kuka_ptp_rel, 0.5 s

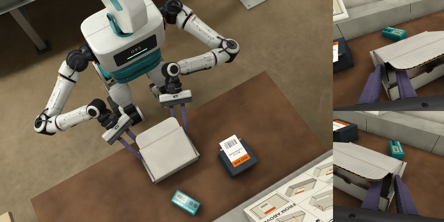R joints 51 57 -33 134 -134 75 42, 535 -194 94, 84 27 -47, 31 -95 0, 25. L joints 80 25 -70 122 -148 86 67, 540 -11 93, 82 -31 -48, -35 -94 0, 27. Torso joints 202. Base. Camera 863 -195 1330, -33 13 -93, 50 86 -5

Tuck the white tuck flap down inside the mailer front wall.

R: PTP_REL {A1 4.30, A2 3.49, A3 4.26, A4 -0.58, A5 12.49, A6 3.85, A7 -3.74}
R: GRIP(21.6)
L: PTP_REL {A1 3.22, A2 1.46, A3 3.75, A4 1.18, A5 8.90, A6 3.52, A7 -3.22}
L: GRIP(26.6)
